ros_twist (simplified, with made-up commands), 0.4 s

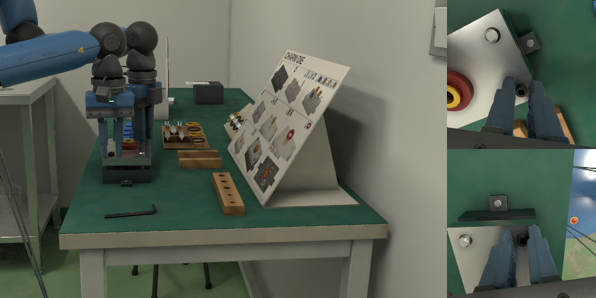R 389 -112 70, 1 0 -100, -99 -15 -1, 19. L 451 27 69, 0 1 -100, 57 82 1, 19. Base. Camera 489 -1188 361, 12 96 -26, 99 -12 2

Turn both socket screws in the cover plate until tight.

right_twist: {linear: {x: 0.001, y: 0.000, z: 0.002}, angular: {x: -0.02, y: 0.00, z: 1.98}}
right_gripper: {position: 0.019}
left_twist: {linear: {x: -0.001, y: -0.001, z: 0.000}, angular: {x: -0.01, y: -0.02, z: 1.91}}
left_gripper: {position: 0.019}
cmd_vel: {linear: {x: 0.000, y: 0.000}, angular: {z: 0.000}}
